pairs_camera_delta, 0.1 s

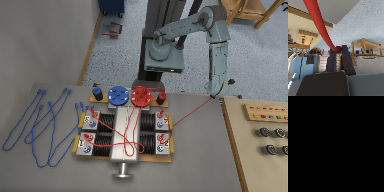R 460 -13 863, 46 13 88, -64 -63 43, 13. Base. Camera 883, 10 -46 -88

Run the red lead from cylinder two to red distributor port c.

position x=-14 y=-33 z=-42 rotation rx=-6.6 ry=-5.1 rz=-3.7 grip=-13 | base forward=+0 left=+0 turn_left=+0.0
